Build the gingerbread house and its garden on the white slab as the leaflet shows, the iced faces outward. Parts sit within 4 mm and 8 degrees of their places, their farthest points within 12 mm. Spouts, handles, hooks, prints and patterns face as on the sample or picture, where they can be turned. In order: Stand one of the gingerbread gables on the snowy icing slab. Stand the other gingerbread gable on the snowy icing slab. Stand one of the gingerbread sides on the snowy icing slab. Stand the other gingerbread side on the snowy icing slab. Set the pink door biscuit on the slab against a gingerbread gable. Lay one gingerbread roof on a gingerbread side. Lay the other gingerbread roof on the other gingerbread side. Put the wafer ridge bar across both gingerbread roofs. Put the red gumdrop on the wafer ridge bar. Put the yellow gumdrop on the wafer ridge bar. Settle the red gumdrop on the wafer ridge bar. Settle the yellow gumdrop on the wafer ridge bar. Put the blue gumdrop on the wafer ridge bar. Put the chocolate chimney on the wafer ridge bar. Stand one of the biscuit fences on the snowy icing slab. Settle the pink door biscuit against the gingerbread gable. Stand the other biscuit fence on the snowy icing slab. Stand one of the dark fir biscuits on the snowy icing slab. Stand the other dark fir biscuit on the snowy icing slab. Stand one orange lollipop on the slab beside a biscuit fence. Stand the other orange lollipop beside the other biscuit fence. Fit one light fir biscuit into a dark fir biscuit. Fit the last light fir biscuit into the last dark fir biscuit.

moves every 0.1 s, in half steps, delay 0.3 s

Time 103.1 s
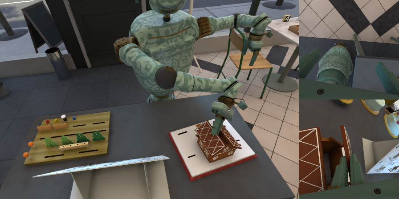C543 R559660355460559430433429478007e511607390 L638646478500600500498500400110e636613547

R505514503
R505512503
R503510504
hold
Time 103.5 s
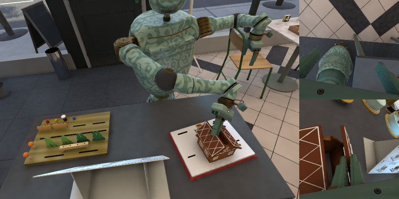C543 R559662355461559430433429478007e511610390 L638646478500600500498500400110e636613547

hold
hold
hold
hold
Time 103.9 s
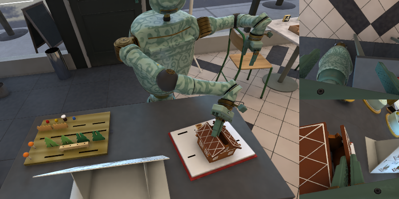C543 R560664355461559430433429478007e512612391 L638646478500600500498500400110e636613547

hold
R498500499
hold
hold
R497500501500500500507
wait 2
R500498500
hold
